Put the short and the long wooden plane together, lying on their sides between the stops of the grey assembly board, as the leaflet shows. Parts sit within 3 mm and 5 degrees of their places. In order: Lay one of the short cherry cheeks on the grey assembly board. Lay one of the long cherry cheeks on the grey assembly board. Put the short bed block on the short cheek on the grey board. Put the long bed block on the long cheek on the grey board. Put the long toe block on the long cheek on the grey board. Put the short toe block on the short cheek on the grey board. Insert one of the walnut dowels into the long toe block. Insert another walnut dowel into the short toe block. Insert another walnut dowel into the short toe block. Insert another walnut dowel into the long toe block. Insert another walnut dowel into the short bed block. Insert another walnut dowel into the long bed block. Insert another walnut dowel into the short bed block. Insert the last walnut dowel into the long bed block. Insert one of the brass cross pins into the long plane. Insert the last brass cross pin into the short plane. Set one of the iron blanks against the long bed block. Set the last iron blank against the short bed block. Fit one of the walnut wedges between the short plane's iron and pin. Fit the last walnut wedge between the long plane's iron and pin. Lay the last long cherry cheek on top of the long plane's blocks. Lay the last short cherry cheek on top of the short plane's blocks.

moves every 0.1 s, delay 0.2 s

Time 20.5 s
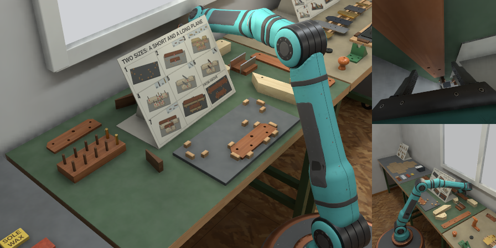C536 R489717625454571447575500434084

hold
R501498499500500501460
R501498499500500501460
R501498499500500500460
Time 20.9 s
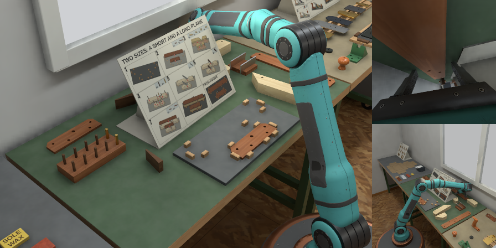C536 R489718625454571447575500434084

R500498499500500500460
R500498499500500500490
R501499499500500500490
R501498499500500500490
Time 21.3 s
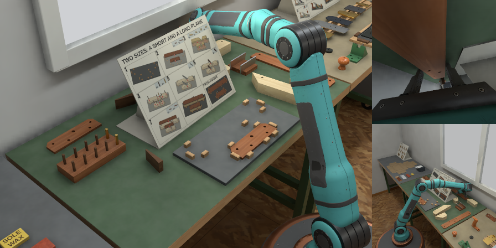C536 R489718625453570447575500434055

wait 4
R501489499
R501477499
R503460500
R506449501
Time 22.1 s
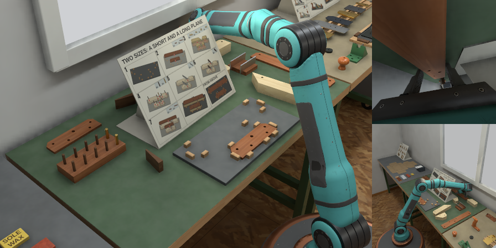C536 R489717625453570446575500434055

R510442503
R514439505
R519439508
R524441509
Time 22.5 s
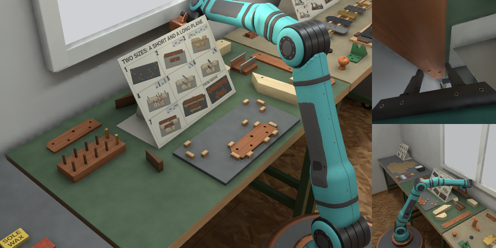C536 R491698626453571447575500434055

R528444512500501500500
R531446513500504500500
R535449516500508500500
R538452517500513500500
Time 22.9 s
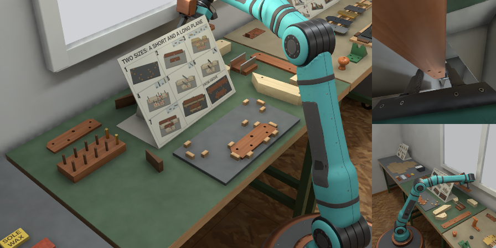C536 R500677630453571447575500433055

R539455518500518500500
R539456515500521501500
R539456507500524501500
R537456496500526500500
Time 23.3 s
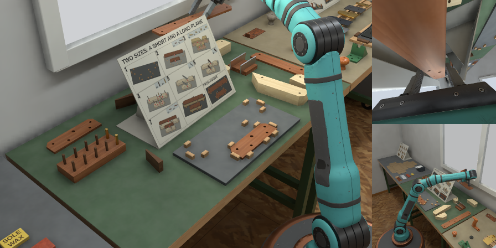C536 R514660637444571456561500421055

R532457482501527500500
R527459470501528500500
R520464459501528500500
R515469452500529500500
